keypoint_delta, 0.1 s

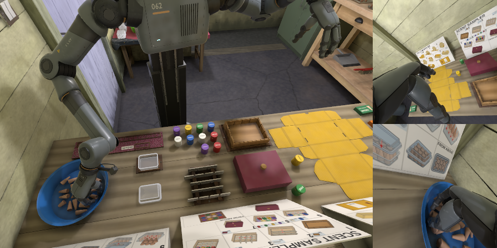R -360 711 209, 1 100 1, -59 2 -80, 8, tips 17 29 124, 25 64 125, 6 44 75, -13 40 67. L 442 325 615, 1 100 -1, -50 1 86, 96, tips 17 13 122, 29 -106 123, 6 -107 125, -18 -107 121. Base. Camera 1551, 0 78 62, 100 1 0

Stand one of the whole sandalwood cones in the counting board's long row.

R500501500502500505497500498t500500500i500499500m500500500r500500500 L500500500
